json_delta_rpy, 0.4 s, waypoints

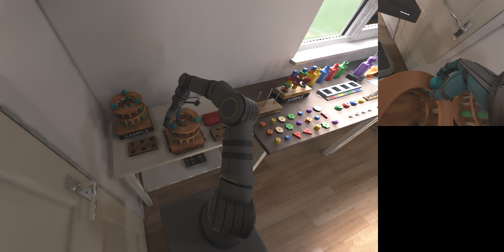R 503 36 168, 1 1 -100, -39 92 0, 38, tips 12 14 105, 20 64 106, 6 65 105. Base. Camera 13 132 742, 61 -22 -76, -34 -94 0

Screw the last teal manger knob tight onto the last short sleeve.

{"arm": {"position": {"x": -1.1, "y": -0.5, "z": -1.0}, "rotation": {"roll": -0.3, "pitch": 0.7, "yaw": 23.9}, "grip": 0.48, "thumb": {"thumb_x": 0.1, "thumb_y": -0.2, "thumb_z": 0.0}, "index": {"index_x": 0.0, "index_y": 0.1, "index_z": 0.0}, "middle": {"middle_x": 0.0, "middle_y": 0.2, "middle_z": 0.1}}, "base": {"forward": 0.1, "left": 0.0, "turn_left": 0.0}}
